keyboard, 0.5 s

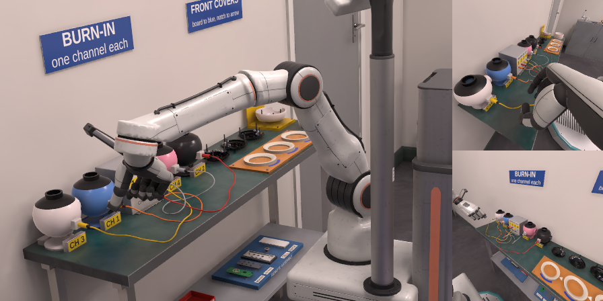R -289 602 1492, -45 87 20, 40 0 92, 16, tips 24 40 155, 25 94 157, 9 62 105, -14 57 94, -31 55 84. Base. Camera 1537, -2 31 95, 100 7 0

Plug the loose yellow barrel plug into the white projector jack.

esc
